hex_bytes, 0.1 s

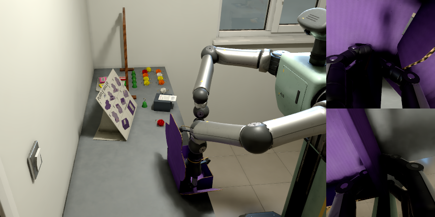R 174 943 1230, -8 99 -6, 8 7 99, 10, tips 0 -13 145, 23 7 146, 0 14 146, -23 -6 135. L 127 961 1001, -11 99 2, 47 7 -88, 0, tips 0 -1 141, 23 -24 145, 0 -16 146, -23 -20 146. Base. Camera 981, 1 49 87, 100 -1 0

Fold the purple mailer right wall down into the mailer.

7FD80F7FB81A7EC81AFF5800800800800800800800800800800800800800800800800800800FFF800800800800800800800800800800800800800800800
